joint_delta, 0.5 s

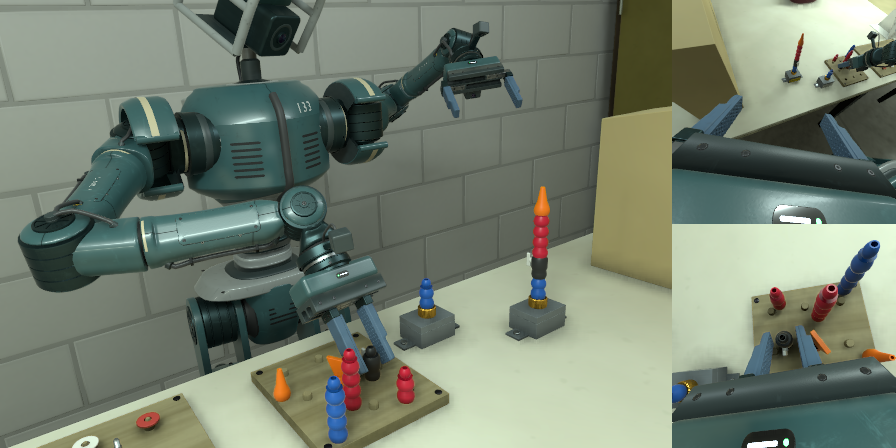R joints 73 33 -82 109 -141 79 71, 538 -82 1040, 63 7 -77, 12 -99 1, 33. L joints 91 136 -56 135 -45 62 -27, 264 383 1291, 75 -35 -56, -47 -88 -8, 110. Torso joints 493. Base. Camera 1020 -380 1388, -84 46 -29, 50 87 -7

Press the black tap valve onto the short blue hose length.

R500500500500500500500467 B500500500
